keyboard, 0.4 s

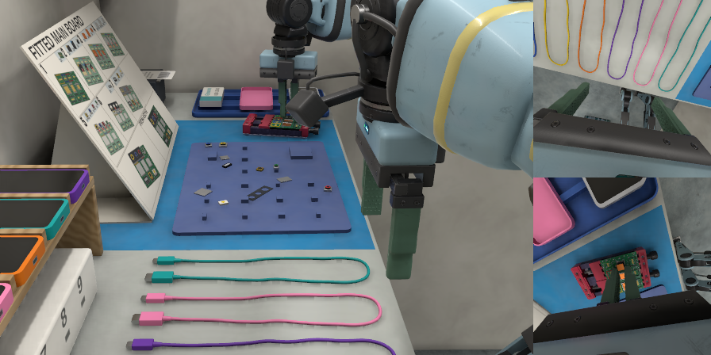R 46 381 1186, 1 100 0, 98 -1 -20, 10. L 114 284 501, 0 100 0, -4 0 100, 110. Base. Camera 426, 0 41 91, 100 0 0

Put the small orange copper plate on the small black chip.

R> f5 x2
